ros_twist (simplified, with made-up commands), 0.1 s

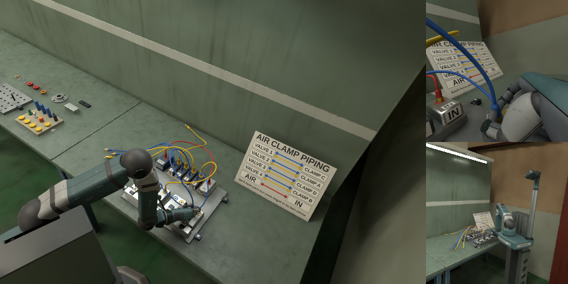R -26 -531 66, 33 -76 -57, -79 -54 27, 0, tips 24 36 105, 19 56 107, 6 45 63. Base. Camera -568 -117 1156, 54 -48 -70, -59 -80 9

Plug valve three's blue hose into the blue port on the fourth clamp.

twist: {linear: {x: 0.004, y: 0.003, z: -0.026}, angular: {x: -0.02, y: 0.03, z: 0.01}}
gripper: {position: 0.000}
thumb: {thumb_x: 0.000, thumb_y: 0.000, thumb_z: 0.000}
index: {index_x: 0.000, index_y: 0.000, index_z: 0.000}
middle: {middle_x: 0.000, middle_y: 0.000, middle_z: 0.000}
cmd_vel: {linear: {x: 0.000, y: 0.000}, angular: {z: 0.00}}
